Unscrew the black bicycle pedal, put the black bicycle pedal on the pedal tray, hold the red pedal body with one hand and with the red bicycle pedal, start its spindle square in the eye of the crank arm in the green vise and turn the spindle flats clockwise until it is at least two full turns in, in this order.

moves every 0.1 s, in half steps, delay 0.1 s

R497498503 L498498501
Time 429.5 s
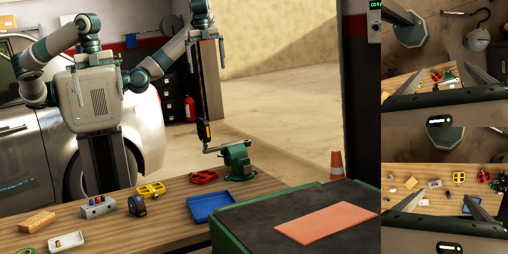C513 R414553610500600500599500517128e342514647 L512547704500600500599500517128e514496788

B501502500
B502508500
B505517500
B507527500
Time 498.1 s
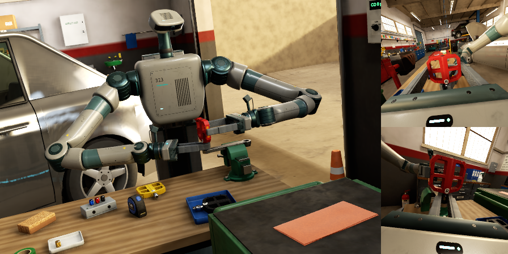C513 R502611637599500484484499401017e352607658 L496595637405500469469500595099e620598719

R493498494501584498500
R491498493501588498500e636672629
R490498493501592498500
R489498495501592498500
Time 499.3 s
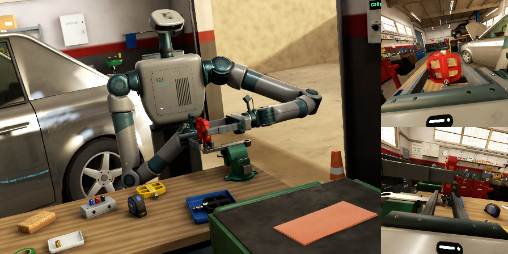C513 R499611634529500404404500471039e410659711 L496595637405500469469500595099e619598718

R507496504500442500500
R509498507500426500500
R508496508500416500500
R505496512500410500500
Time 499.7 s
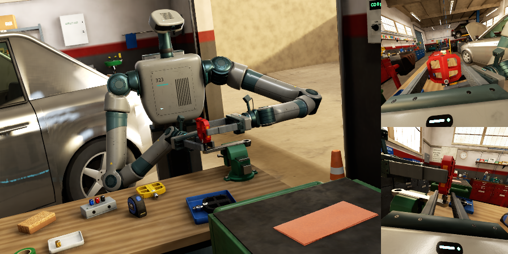C513 R501611634556500417417500444039e394655700 L496595637405500469469500595099e620598719

R504496514500410500500
R503500513500410500500
R501500513500412500500
R497498512500418500500
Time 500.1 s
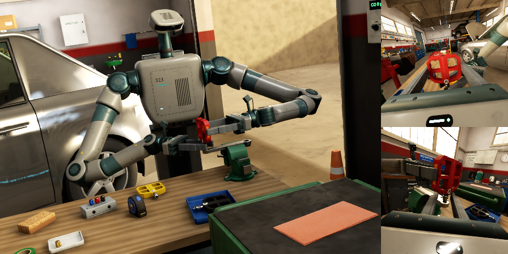C513 R502611636589499454454499411039e363634677 L496595637405500469469500595099e620598719

R495496509502422501500
R495494509500424500500
R493496509500424500500e516358390
R493498510499420502500e546378396
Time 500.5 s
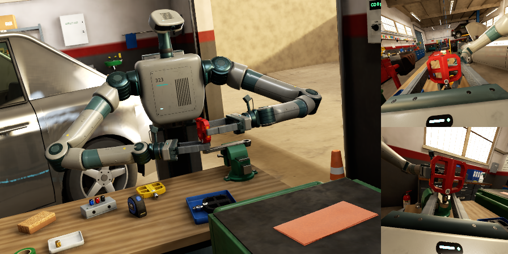C513 R503610638600499496496500400039e352608658 L496595637405500469469500595099e620598719

R492500512499414502500
R492500512499410504500
R492500512499408504500
R490500512497410503500e660454416
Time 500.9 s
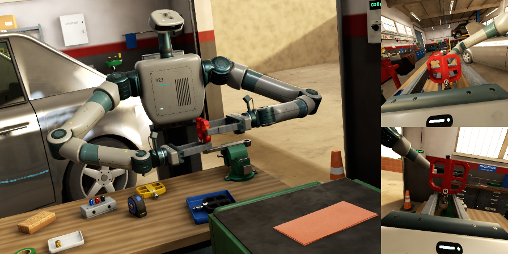C513 R502610639591498542542500409039e361591643 L496595637405500469469500595099e620598719

R490500512498410501500
R490500512498420501500
R491502510498432501500
R493500509499454502500
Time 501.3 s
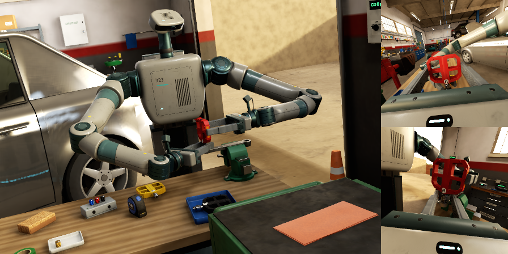C513 R500610640562499579579499438039e386585631 L496595637405500469469500595099e620598719

hold
hold
hold
hold
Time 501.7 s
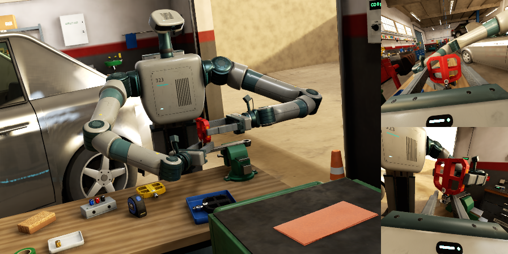C513 R500611641549500587587500451039e400584629 L496595637405500469469500595099e620597719

R500498500498522499461
R502498499498546499500e393502518
R504498495500570500500
R504498493501584498500
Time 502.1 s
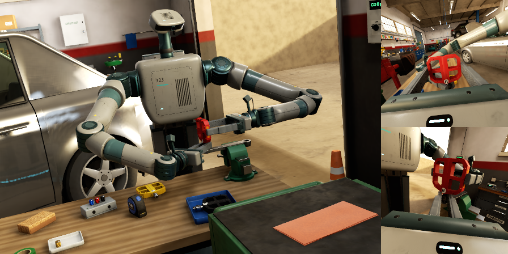C513 R501611641561500579579500439017e393585630 L496595637405500469469500595099e620597719

R505498491501590498500
R503498490501592498500e347538580
R501498490500592500500e371554589
R499498489502590501500e401578595
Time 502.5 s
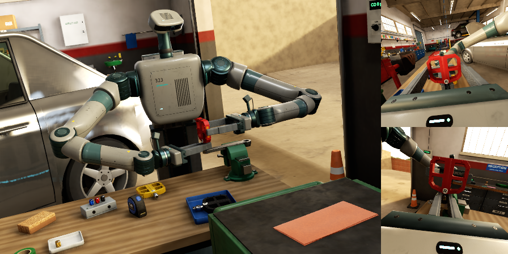C513 R502611639592499539539499408017e365589640 L496595637405500469469500595099e620598719

R498498491502586501500
R496500493502582501500 L497498503
R496500493502580501500
R494498492500582500500
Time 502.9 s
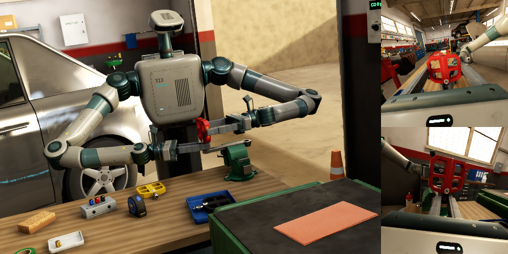C513 R502611637599500483483499401017e352611661 L496595637405500469469500595099e620598719

R493498494501586498500
R491498493501588498500
R490498493501590498500
R489498495501590498500
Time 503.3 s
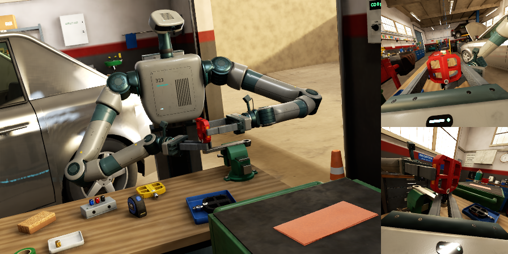C513 R502611635582500443443499418017e362632675 L496595637405500469469500595099e620598719

R487498496501586498500 L498498501
R486498498502578499500
R487498501502562499500
R489498501502546499522
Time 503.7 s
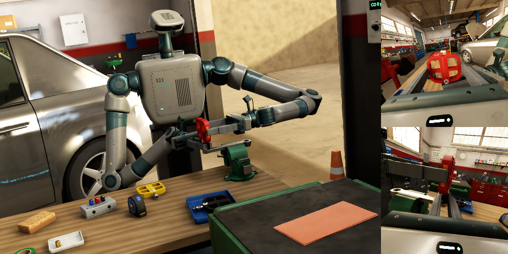C513 R500611634546499411411499454017e393655698 L496595637405500469469500595099e620598719

R493498504501528498500
hold
L495496503
R498498501 L495492503
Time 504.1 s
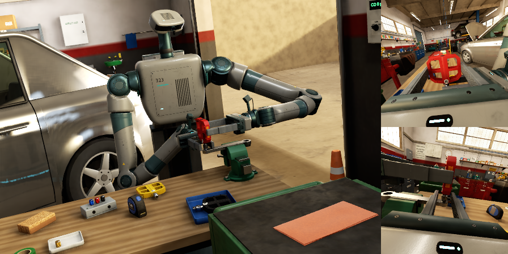C513 R499611634531499405405500469039e409658708 L496595637405500469469500595099e619598718

hold
hold
hold
L497494503
L497496503500500500529
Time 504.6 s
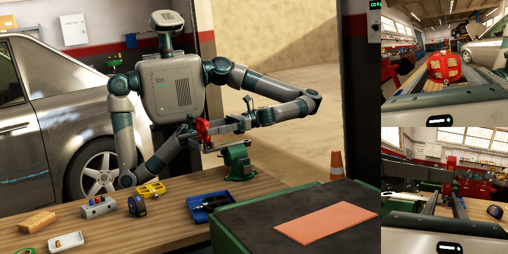C513 R499611634531499405405500469039e409659707 L496595637405500469469500595099e620598718

hold
hold
L498502499
R498500501500498500500 L500502500
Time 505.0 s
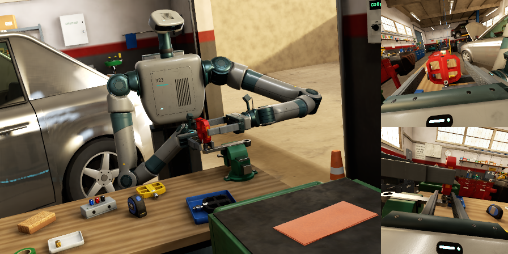C513 R499611634531499405405500469039e409658708 L496594637405500469469500595128e620597718

R497498503500490500500 L509500505
R498496508500476500500 L522496510
R496496513500452500500 L548486520e514500547
R495498519500430500500 L572476524e520496568
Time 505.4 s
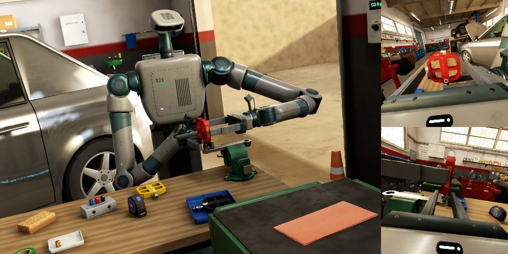C513 R499611634538500407407500462039e405658706 L499594638405500469469500595128e620598720

R488500522500416500500e280414401 L589464531e523492581
R481500524500410500500e272384401 L595454533e525486582
R466496526500410500500e277356407 L581454529e519490567
R449494525500414500500e288326405 L562460524e511496549
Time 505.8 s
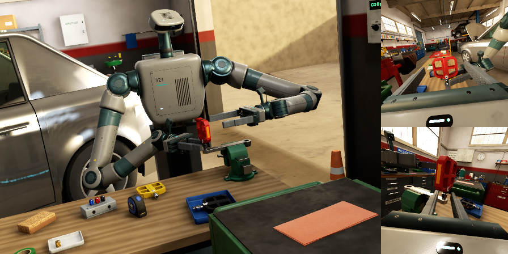C513 R498611637574500433433500426039e375647692 L513589642405500469469500595128e624596732

R430494520500418500500 L539472515e504502530
R412492509500422500500 Le500504515
R405492498500428500500
R413490490502442501500e416340450
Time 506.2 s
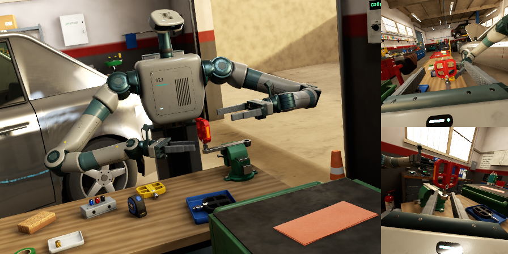C513 R486610640597500477477499403039e338610675 L520585645405500469469500595128e626595739

R433494488502458501500e454392464 L499498502
R460498493502474501500e481442478
hold
R496498501
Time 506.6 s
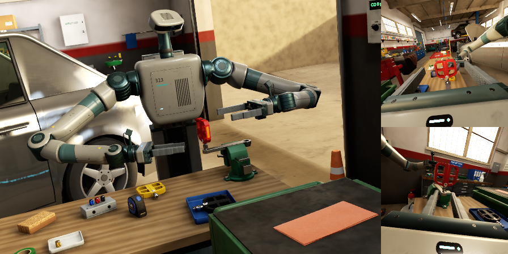C513 R478610638600500495495500400039e332597671 L520585645405500469469500595128e626595739

hold
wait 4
L501498502
hold
hold
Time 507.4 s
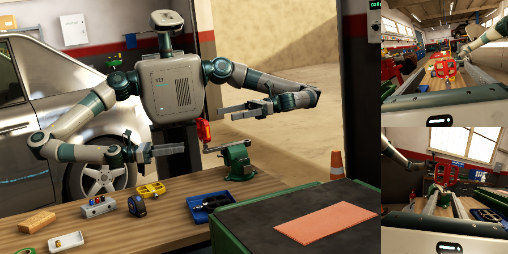C513 R478610638600500496496500400039e332596670 L520585645405500469469500595128e626595739

hold
hold
hold
hold
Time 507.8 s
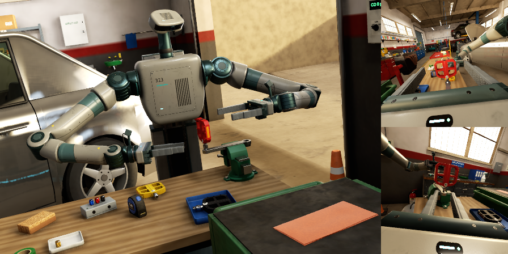C513 R478610638600500496496500400039e332596670 L520585645405500469469500595128e626595739

hold
hold
hold
hold
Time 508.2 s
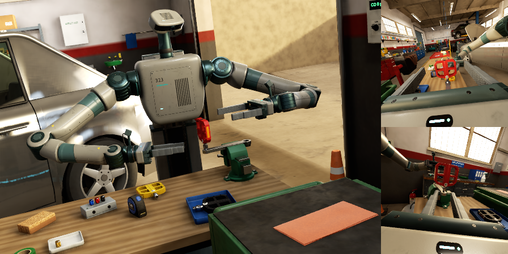C513 R478610638600500496496500400039e332596670 L520585645405500469469500595128e626595739

done
